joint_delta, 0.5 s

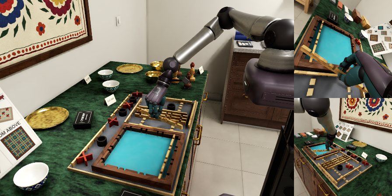R joints 58 87 58 101 -62 27 -48, 491 16 104, 0 -1 -100, 38 92 -1, 3, tips 15 37 124, 24 55 125, 7 55 126, -10 41 56, -22 42 51. Torso joints 888. Base. Camera 256 861 643, 28 -84 -46, -95 -32 -1

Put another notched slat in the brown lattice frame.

R163265146612664053816497t501516494i498493497m499492496r499502499l500500500 T503 B500500500
